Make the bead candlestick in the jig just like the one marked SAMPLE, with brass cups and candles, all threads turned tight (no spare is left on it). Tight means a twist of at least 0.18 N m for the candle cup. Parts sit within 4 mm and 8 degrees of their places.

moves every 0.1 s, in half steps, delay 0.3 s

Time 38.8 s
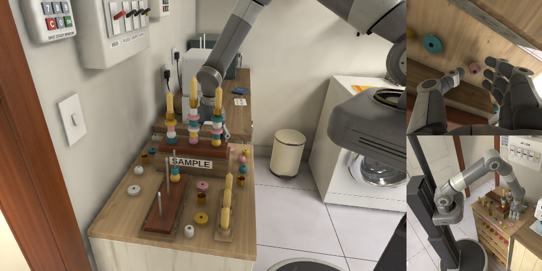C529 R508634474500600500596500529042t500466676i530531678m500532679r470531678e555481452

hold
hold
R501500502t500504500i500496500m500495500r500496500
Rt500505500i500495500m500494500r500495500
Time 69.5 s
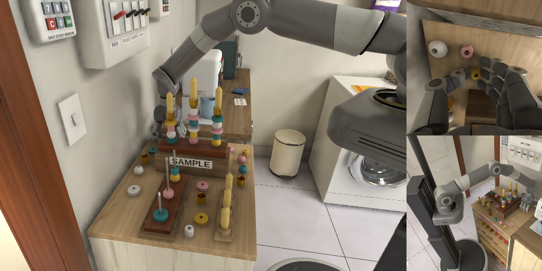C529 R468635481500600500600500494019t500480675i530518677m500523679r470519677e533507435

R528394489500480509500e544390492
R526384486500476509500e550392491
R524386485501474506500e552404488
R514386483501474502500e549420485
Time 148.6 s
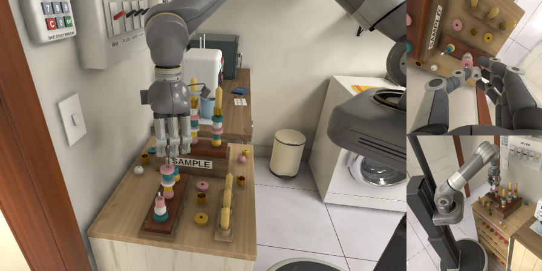C529 R479586399501600495528495404019t500481675i530515677m500524678r470515677e556471442

hold
hold
hold
R500500500
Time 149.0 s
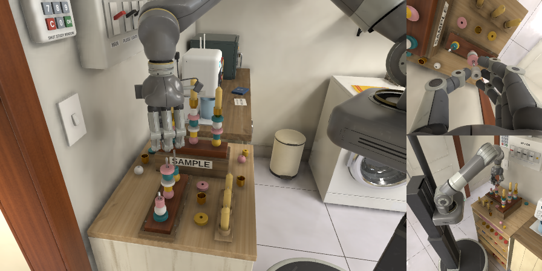C529 R477586401501600494528494404019t500481675i530515677m500524678r470515677e556472442

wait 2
R500508500
R501516502
R499520503
R499522503498500501500e493518513
R501522502
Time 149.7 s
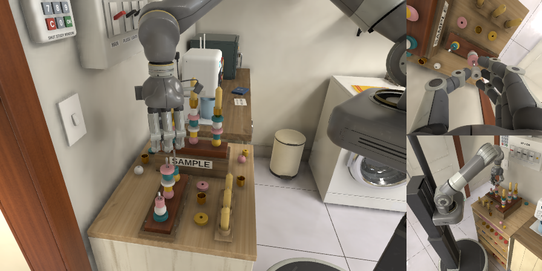C529 R477588401501600494528494404019t500481675i530515677m500524678r470515677e555473443

R501520502
R500516500
R499516498500500500500
R500518500
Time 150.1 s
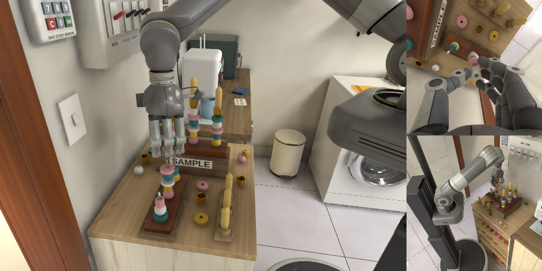C529 R477593401501600493528493404019t500481675i530515677m500524678r470515677e553476444

R501522502t500504499m500491497
R503524501
R502524499
R500516500
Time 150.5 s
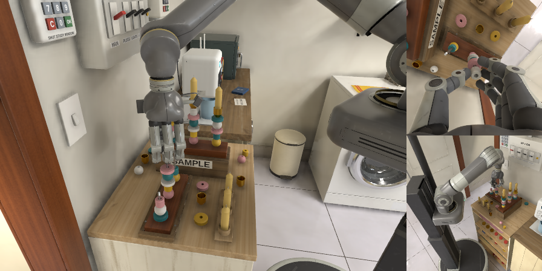C529 R477598401501600493528493404019t500481675i530515677m500524678r470515677e552478445

R500508500
hold
hold
R501500502
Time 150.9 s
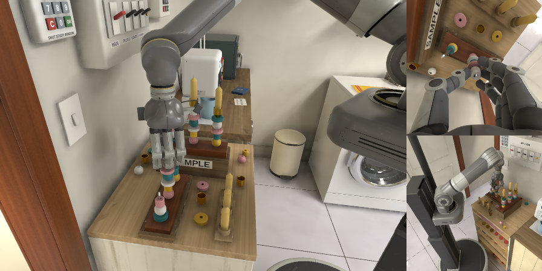C529 R477601401501600493528493404019t500481675i530515677m500523678r470515677e551480445

hold
hold
hold
Rt500503499m500496499
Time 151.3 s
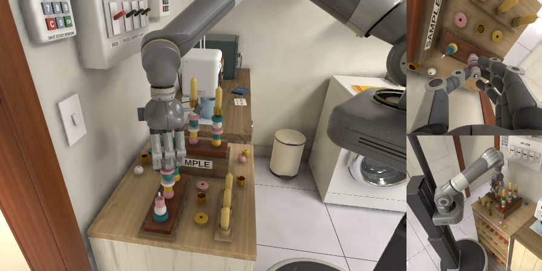C529 R477601401501600493528493404019t500481675i530515677m500523678r470515677e551480445

Rt500499500m500499500
Rt500498500i500502500m500502500r500502500
Rt500497500i500503500m500503500r500503500
Rt500496500i500505500m500504500r500505500
Rt500493501i500509501m500506500r500509501
Rt500493501i500508501m500503500r500508501
